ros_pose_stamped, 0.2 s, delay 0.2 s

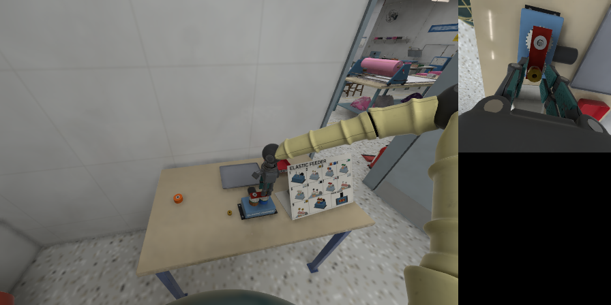R 660 -209 163, 0 0 -100, 100 4 0, 34. Camera 138 -4 783, 81 -3 -59, -4 -100 0
pose: {position: {x: 0.6597, y: -0.2092, z: 0.1634}, orientation: {x: 0.692, y: 0.722, z: -0.001, w: 0.001}}
gripper: {position: 0.0338}

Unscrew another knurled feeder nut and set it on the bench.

pose: {position: {x: 0.6594, y: -0.2096, z: 0.1638}, orientation: {x: 0.930, y: 0.369, z: -0.001, w: 0.000}}
